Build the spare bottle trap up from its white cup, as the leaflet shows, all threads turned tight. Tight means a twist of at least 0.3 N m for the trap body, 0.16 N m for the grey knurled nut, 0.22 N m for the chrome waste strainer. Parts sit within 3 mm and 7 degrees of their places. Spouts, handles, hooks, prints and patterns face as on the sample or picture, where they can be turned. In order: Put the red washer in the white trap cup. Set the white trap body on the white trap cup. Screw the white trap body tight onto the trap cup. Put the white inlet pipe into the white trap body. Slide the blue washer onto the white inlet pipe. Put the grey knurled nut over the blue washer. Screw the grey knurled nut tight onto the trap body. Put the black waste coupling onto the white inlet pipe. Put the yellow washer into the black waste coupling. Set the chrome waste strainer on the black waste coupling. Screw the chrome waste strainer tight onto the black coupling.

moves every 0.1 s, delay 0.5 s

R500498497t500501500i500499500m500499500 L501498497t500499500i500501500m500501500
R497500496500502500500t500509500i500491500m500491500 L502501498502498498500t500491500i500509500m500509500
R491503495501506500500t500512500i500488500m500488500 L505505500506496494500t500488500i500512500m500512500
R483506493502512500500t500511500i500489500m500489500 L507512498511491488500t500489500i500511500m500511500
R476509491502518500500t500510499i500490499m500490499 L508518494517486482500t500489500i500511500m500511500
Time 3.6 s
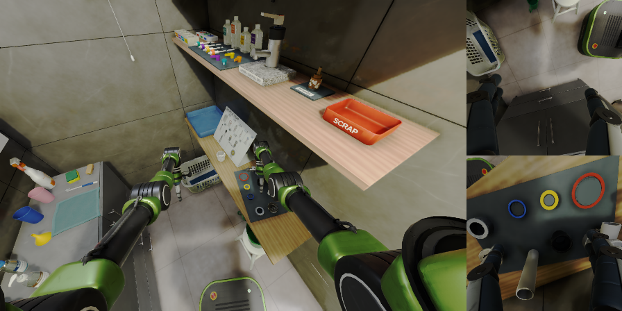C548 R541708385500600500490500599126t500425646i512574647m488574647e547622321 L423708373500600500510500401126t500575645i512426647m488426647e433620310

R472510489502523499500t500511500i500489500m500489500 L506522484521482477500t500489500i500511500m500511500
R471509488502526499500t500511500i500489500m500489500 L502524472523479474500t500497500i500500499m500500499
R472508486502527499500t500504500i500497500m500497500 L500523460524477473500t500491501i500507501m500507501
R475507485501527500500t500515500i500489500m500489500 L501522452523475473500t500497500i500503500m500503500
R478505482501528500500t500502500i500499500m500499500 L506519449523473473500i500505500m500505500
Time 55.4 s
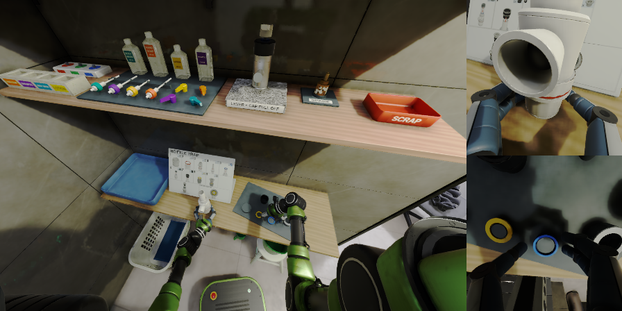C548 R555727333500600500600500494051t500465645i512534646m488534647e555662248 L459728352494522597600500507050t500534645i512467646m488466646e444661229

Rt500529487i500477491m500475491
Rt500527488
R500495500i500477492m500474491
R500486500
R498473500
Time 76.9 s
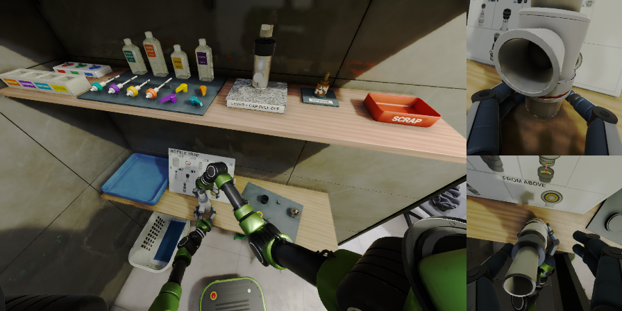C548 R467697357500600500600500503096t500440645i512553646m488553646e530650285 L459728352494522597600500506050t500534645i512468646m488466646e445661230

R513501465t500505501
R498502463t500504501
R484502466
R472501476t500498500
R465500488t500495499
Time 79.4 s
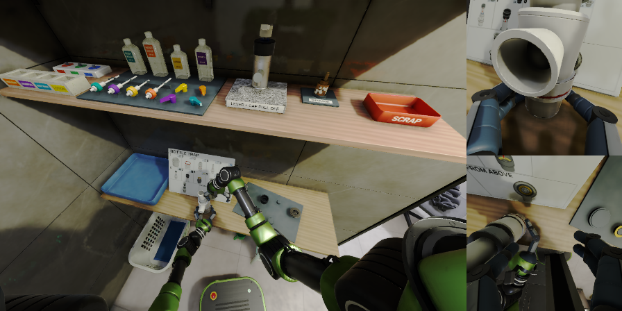C548 R478698348500600501600500503085t500451646i512554646m488554646e538656274 L459728352494522597600500506050t500534645i512467646m488466646e444661230

R493499515
hold
Rt500502501
R500499500t500503501
Rt500504501
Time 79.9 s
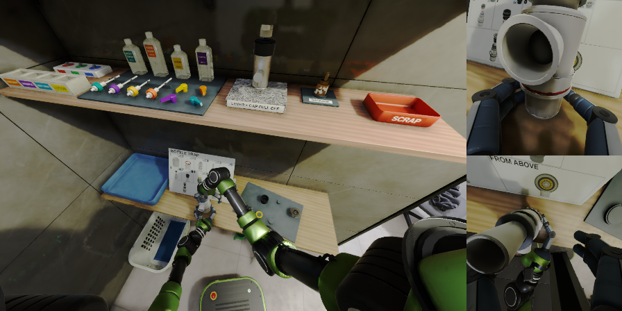C548 R467698350500600500600500504094t500442645i512554646m488554646e531652281 L459728352494522597600500506050t500534645i512467646m488466646e445662230

Rt500505501
R501500501t500505500 Lt500469490i500524493m500525494
R502500505t500506500
R504500512
R511500518t500506501
R518500522
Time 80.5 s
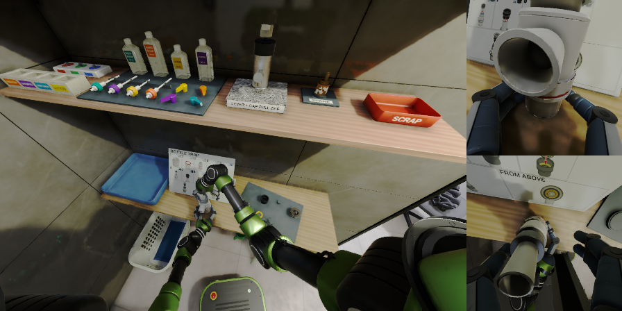C548 R465698353500600500600500503095t500441645i512554646m488554646e531651282 L459728352494522597600500506050t500534645i512467646m488466646e445661230

R527500518t500506501
R533500509
R535500496
R532501484t500505500
R523501473t500503500
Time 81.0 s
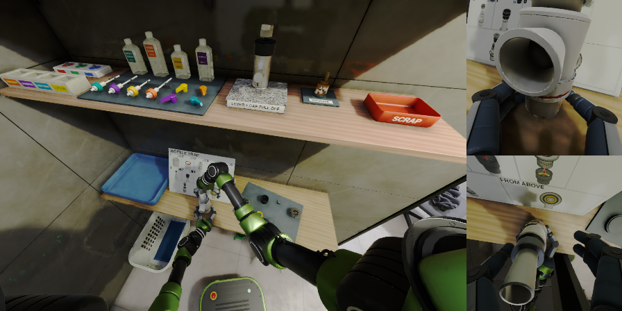C548 R467698358500600501600500503093t500443645i512554646m488554646e531650285 L459728352494522597600500506050t500534645i512468646m488466646e445661230

R512501466t500501500
R498501464t500498500
R485500468t500496500
R474500478t500495500
R466500489t500493499
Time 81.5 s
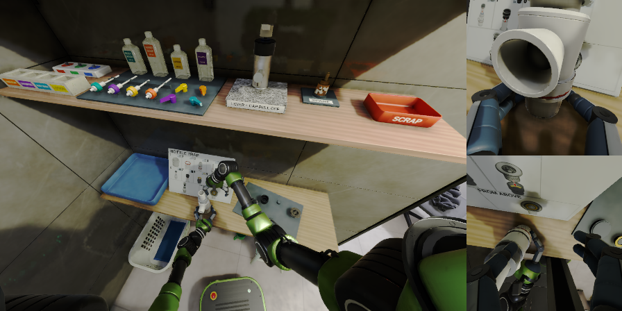C548 R479698357500600501600500503087t500450646i512554646m488554646e536653281 L459728351494522597600500506050t500534645i512467646m488466646e444661229

R465500504t500492499
R468500516t500492499
R477500527
R489500534t500496499
R503499535t500499500
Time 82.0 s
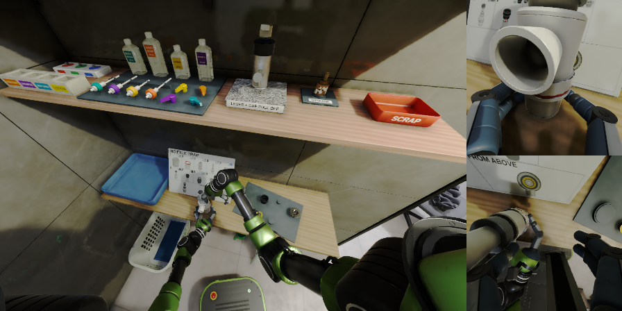C548 R474699346500600500600500503087t500450646i512554646m488554646e537656274 L459728352494522597600499506050t500533645i512467646m488466646e444662230

R515499532t500502500
R526500522t500504501
R533500512t500506501
R535500497t500507501
R533500485t500508501
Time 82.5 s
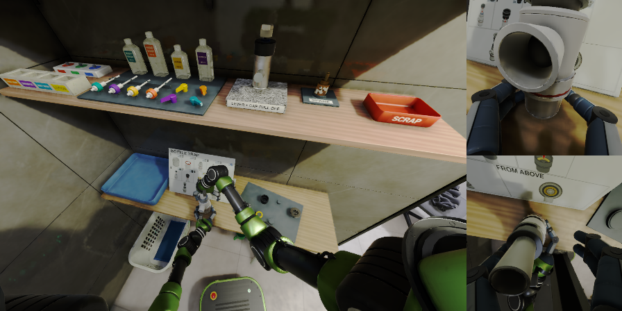C548 R467699356500600500600500504098t500438644i512554646m488554646e531651283 L459728352494522597600500506050t500534645i512467646m488466646e445661230

R524500473t500507501
R513500465t500504501
R498500463
R485500465t500499500
R473500476t500497500
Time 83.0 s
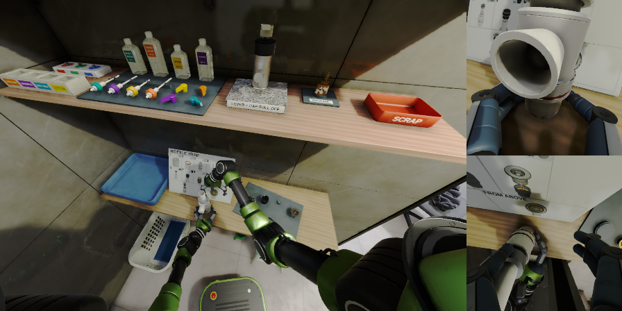C548 R477699359500600501600500503092t500444645i512554646m488554646e535652283 L459728351494522597600500506050t500533645i512467646m488466646e444661229

R465500488t500495499
R463500504t500494499
R466500516t500493499
R475499523t500493499
R483499523500500500500
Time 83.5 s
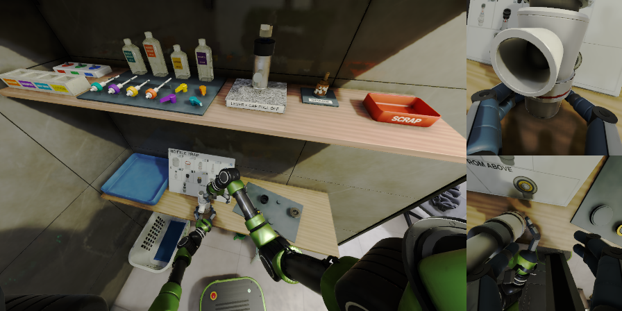C548 R477699347500600501600500503086t500451646i512554646m488554646e538656274 L459728352494522597600500506050t500533645i512467646m488466646e444662230

R482498516500495500500t500497500
R478499509500490500500t500500501
R480498502t500502500
R487499500501494501500t500503500
Rt500503500
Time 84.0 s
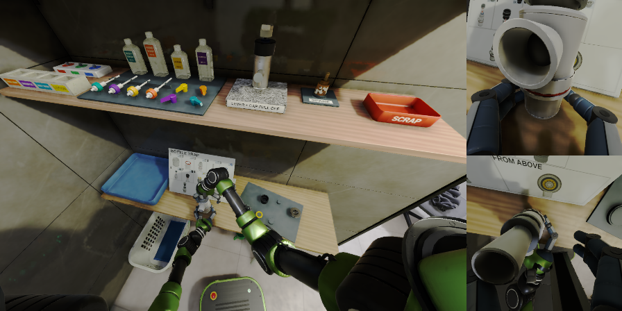C548 R465699351500600500600500504095t500442645i512554646m488554646e531652280 L459728352494522597600500506050t500533645i512467646m488466646e445661230

L500505497
hold
hold
Rt500509500i500491500m500491500
R500500500500501500500t500512500i500487500m500487500
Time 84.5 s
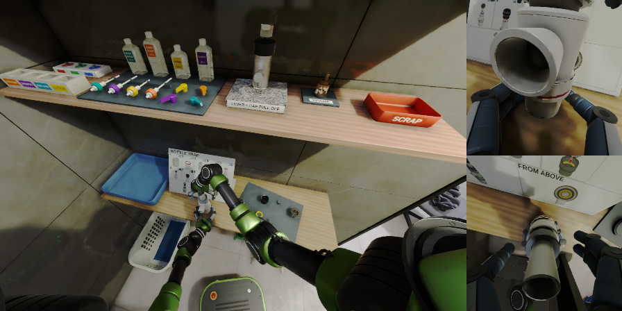C548 R459699353500600500599500513093t500444645i512554646m488554646e527649285 L459728352494522597600500506050t500533645i512467646m488466646e445661229

R501500500500502500500t500512500i500487500m500487500
Rt500512500i500488500m500488500
R501499499500502500500t500512500i500488500m500488500
R500499499500502500500t500512500i500488500m500488500
R500499499500503500500t500505500i500497500m500497500
Rt500504499i500497500m500498500
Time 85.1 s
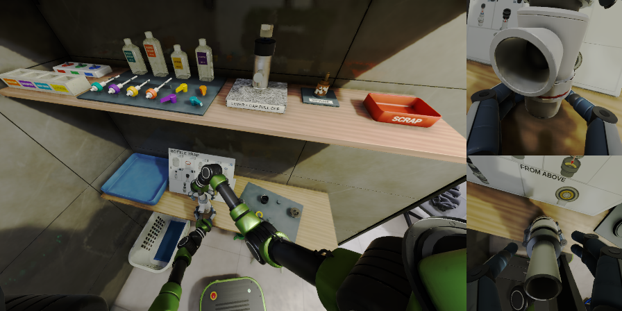C548 R459699353500600501599500513075t500453645i512545646m488545646e527649285 L459728352494522597600500506050t500533645i512467646m488466646e445661230

R501500500500502500500t500510498i500495499m500495499
R501500500500503500500t500516496i500489498m500489498
R501500500500509500500t500516496m500489498
R501499500500516500500t500518495i500488497m500486497
R501499500500524500500
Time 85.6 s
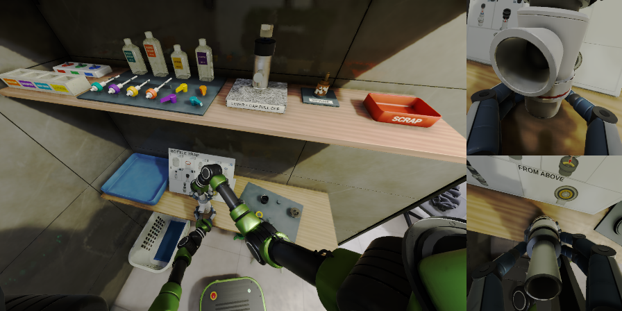C548 R459699353500600501600500509049t500466646i512532647m488532646e527649284 L459728352494522597600500506050t500533645i512467646m488466646e445661230

R501499500500527500500m500486497
R501499500500522501500
Ri500489498
hold
hold
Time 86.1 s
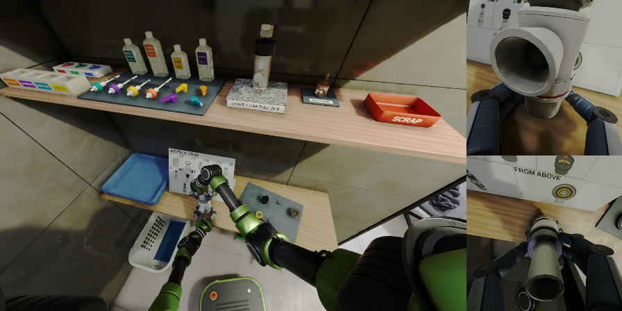C548 R459699353500600500600500498043t500469645i512528646m488530646e528650282 L459728352494522597600500506050t500533645i512467646m488466646e445661230

hold
hold
R501499499500507500500
R501499500500514500500
R501499500500519500500
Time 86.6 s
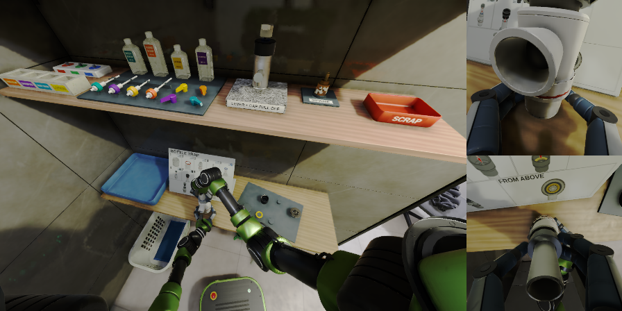C548 R459699353500600500597500476043t500469645i512528646m488530646e528651280 L459728352494522597600500506050t500533645i512467646m488466646e445661230

R500499500500520500500
R500499499501515500500
hold
R500499499500505501500 Lt500471491m500527493
hold
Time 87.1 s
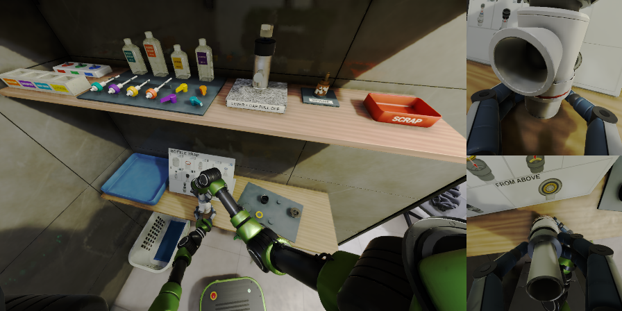C548 R459699353500600500594500466043t500469645i512528646m488531646e529652279 L459728352494522597600500506050t500533645i512467646m488466646e445661230

hold
Rm500484496
Rt500512497i500492498m500488497
R500499499501500500500t500504499i500497499m500496499 L500504497
Rt500499500i500501500m500501500 L500503497
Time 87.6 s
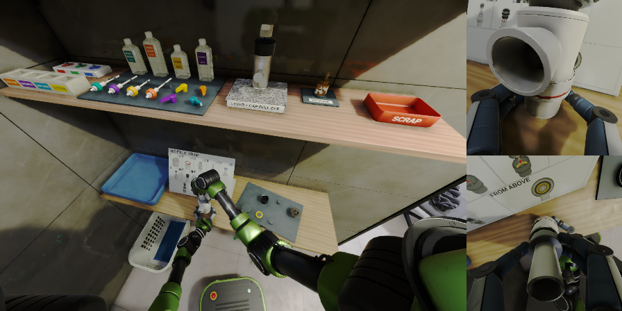C548 R459699353500600500589500454043t500469645i512528646m488531646e529652278 L459728352495522597600500506050t500533644i512467646m488465646e445661230

R500500499500499500500t500498500i500502500m500502500 L500502497
R501498499500499500500t500497500i500503500m500503500
R501490499t500496500i500504500m500504500
R501478499t500492500i500510500m500506500 L500502498
R501461499t500494501i500508500
R502447500m500503500
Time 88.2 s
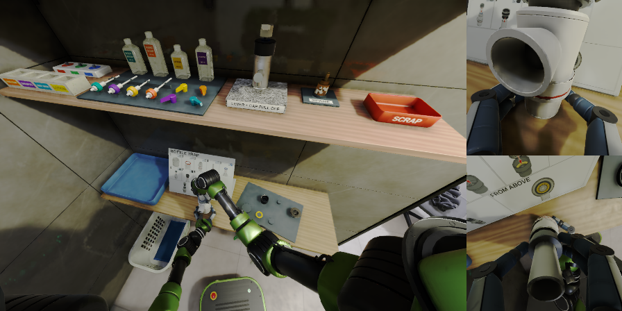C548 R459699353500600501589500455046t500468645i512530646m488533646e529652278 L459728351494522597600500506050t500533644i512467646m488465646e445661229

R509440501
R520444502t500499500
R537469503
R553495505
R563516507
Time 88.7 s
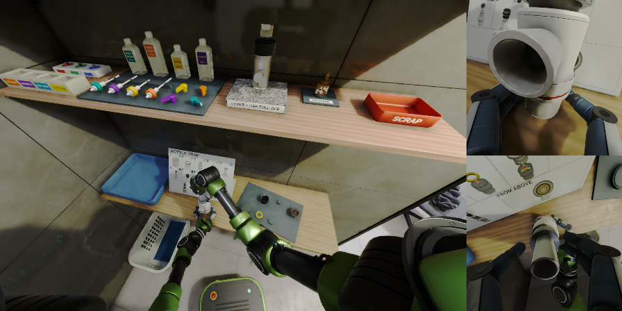C548 R459689353500600501589501455061t500460645i512539646m488539646e528652279 L459728351494522597600500506050t500533645i512467646m488466646e445661229

R567525508
R568528508500501500500
R568529507
R568529507
R568529508
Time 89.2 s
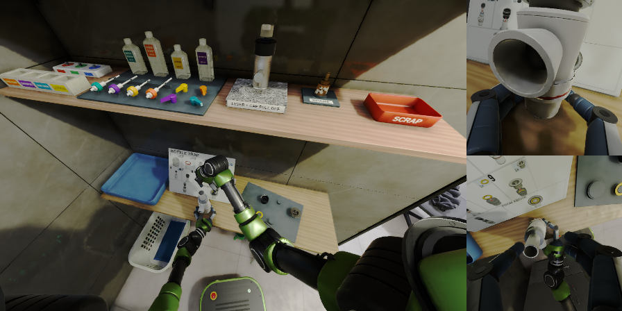C548 R473678355500600501589501455062t500459645i512539646m488539646e533653279 L459728351494522597600500506050t500533645i512467646m488466646e445661229

R568529508
R568529508
R568529507
R568529507
R568529507500501500500
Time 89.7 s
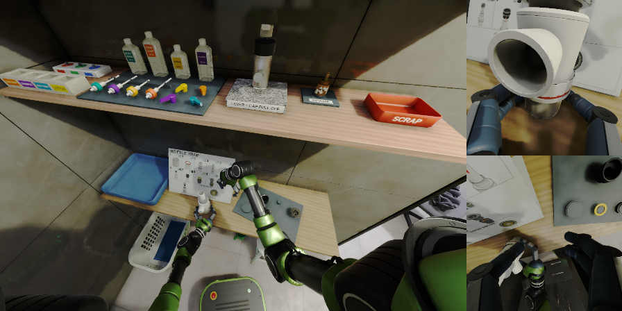C548 R500690358499600500589501454063t500459645i512539646m488539646e545657272 L459728351494522597600500506050t500533645i512467646m488466646e444661229

R568529508
R565530508
R559530507
R544530504
R527527502
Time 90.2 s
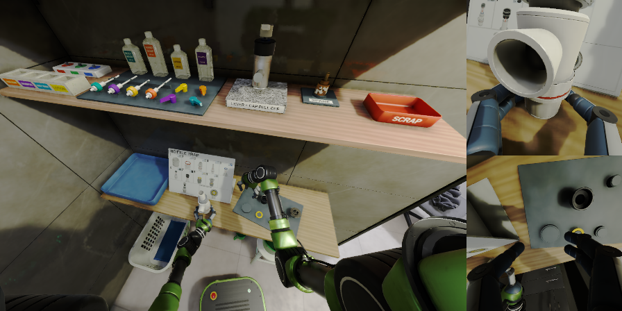C548 R527701362499600500589501454063t500459645i512539646m488539646e552659268 L459728351494522597600500507050t500533645i512467646m488466646e444661229

R513519500
hold
hold
R500501499
hold
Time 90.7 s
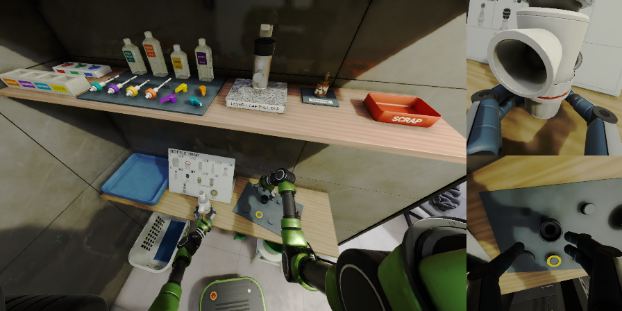C548 R549714364499600500589501454063t500459645i512539646m488539646e556658270 L459728351494522597600500507050t500533644i512467646m488466646e444661229

hold
hold
hold
hold
R500506499
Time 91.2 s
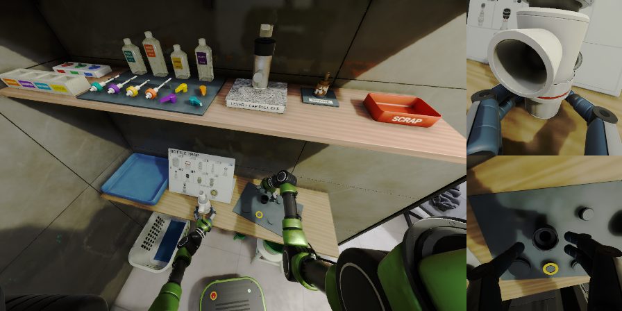C548 R550716364499600500589501454063t500459645i512539646m488539646e557658270 L459728351494522597600500507050t500533644i512467646m488466646e444661229

R500513500
R500519500500501499500
R499519500
R499514499
hold
R500503499
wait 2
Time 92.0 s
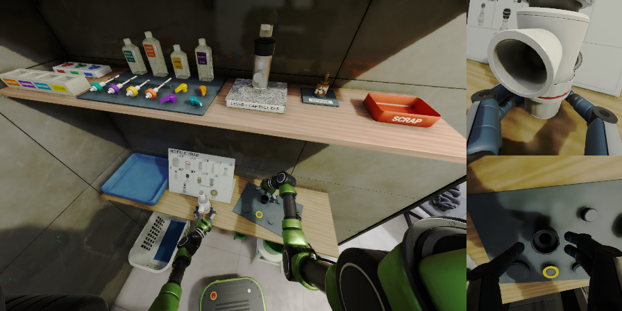C548 R550720364500600500588500453063t500459645i512539646m488539646e557658270 L459728351494522597600500507050t500533644i512467646m488466646e444661229

hold
Rt500504500i500496500m500496500
Rt500512500i500488500m500488500
Rt500512500m500488500
Rt500511500i500489500m500489500
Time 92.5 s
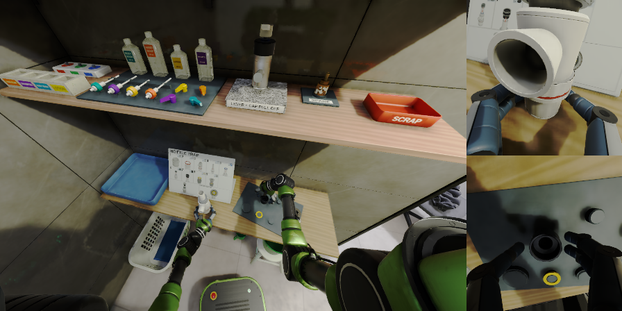C548 R549723364500600500588500453062t500459645i512539646m488539646e557658270 L459728351494522597600500507050t500533644i512467646m488466646e444661229

Rt500507498i500495499m500495499
Rt500518494i500488497m500486496
Rt500528489i500480494m500478493
Rt500529488i500478493m500476492
R500498499t500529489i500476493m500474492
R500491499500499500500i500476492
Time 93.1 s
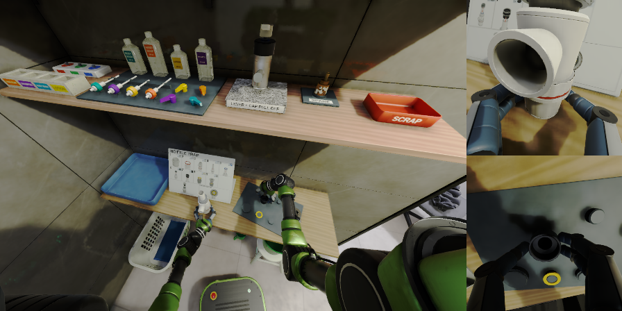C548 R549723364500600500588500453043t500470645i512529646m488530647e557658270 L459728351494522597600500507050t500533644i512467646m488466646e444661229

R499481499
R496466499500497500500m500473491
R491454498500495500500
R480447497500493500500
R469445495500492500500
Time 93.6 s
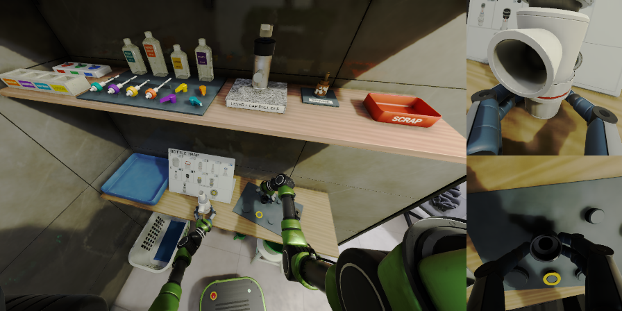C548 R549723364500600500588500453040t500472644i512529646m488530647e557658270 L459728351494522597600500507050t500533644i512467646m488466646e444661229

R457450493500492500500
R447457492499491500500
R440465491499491500500
R436470491499491501500
R435472490500492501500
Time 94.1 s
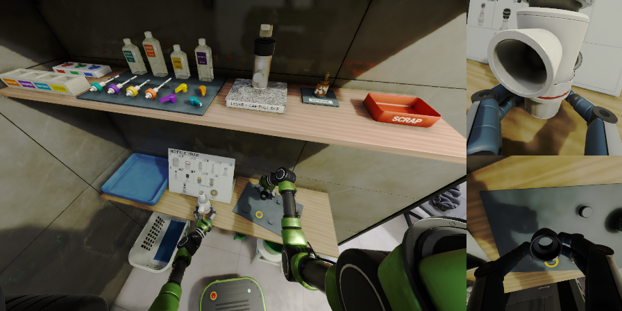C548 R543704364500600501592500460040t500472644i512529646m488530646e555658270 L459728351494522597600500507050t500533644i512467646m488466646e444661229

R435473490500492501500
R435473490500491500500
R435473490500491500500
R434472490500491501500
R434473490500492501500
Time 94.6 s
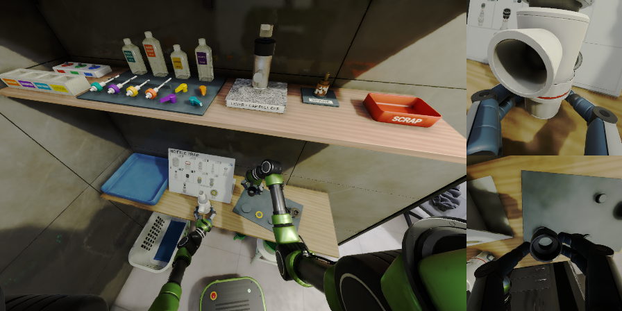C548 R522691361500600500595500470040t500472644i512529646m488530646e550658273 L459728351494522597600500507050t500533645i512467646m488466646e444661229

R434473490500491501500
R435473490500491501500
R435473490500491501500
R435473490500492500500
R437476490500492500500
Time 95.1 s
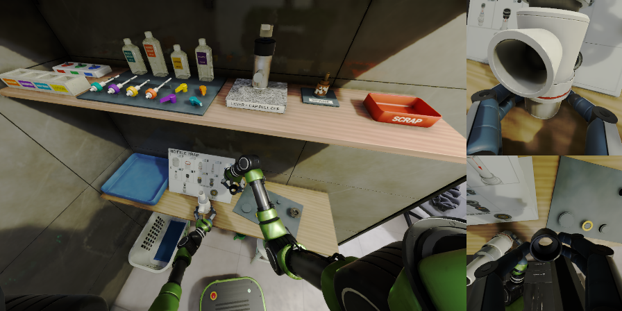C548 R493680357500600500599500483040t500472644i512529646m488530646e542655278 L459728351494522597600500507050t500533645i512467646m488466646e444661229

R441481491500492500500
R457495493500494501500
R473507495500495501500
R488511497
hold
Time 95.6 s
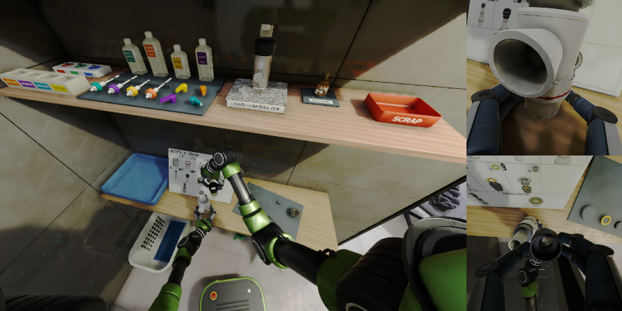C548 R467670354500600500600500495040t500472644i512529646m488530646e529649285 L459728351494522597600500507050t500533645i512467646m488466646e445661229

hold
hold
hold
Rt500527490i500475492
hold
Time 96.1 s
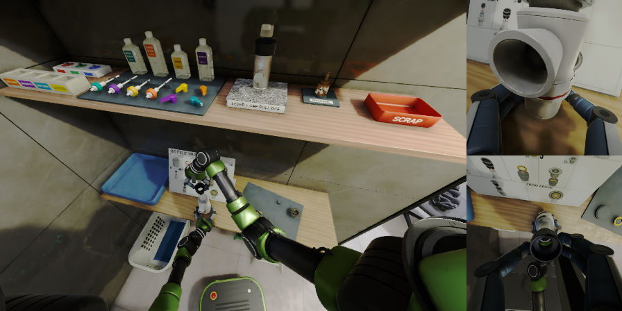C548 R458671352500600500600500500040t500472644i512529646m488530646e524646287 L459728351494522597600500507050t500533645i512467646m488466646e445661229

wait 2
R501502498500500498500
R501506498500500497500
R500509498500500497500
R500511499
R501512499
R501513499
R501513499
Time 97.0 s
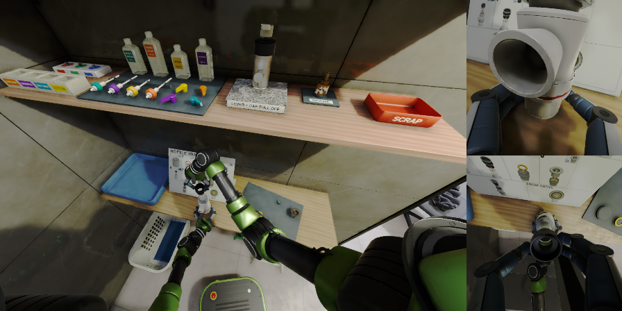C548 R458672352501600500600499500040t500472644i512529646m488530646e524646287 L459728351494522597600500507050t500533645i512467646m488466646e445661229

R501515499
R502516499
R502518499
R503519498
R503519498
